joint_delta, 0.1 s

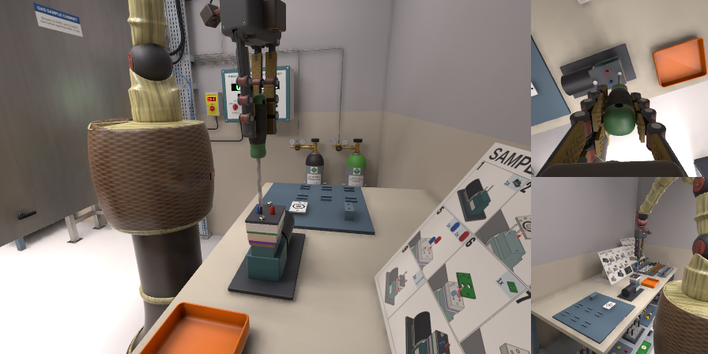R joints 53 16 30 82 0 52 -24, 398 -480 302, 0 1 -100, -48 -88 -1, 30. Torso joints 412. Camera 426 -908 336, -4 96 -28, 100 3 -3

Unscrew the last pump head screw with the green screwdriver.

R498504498497499505798470
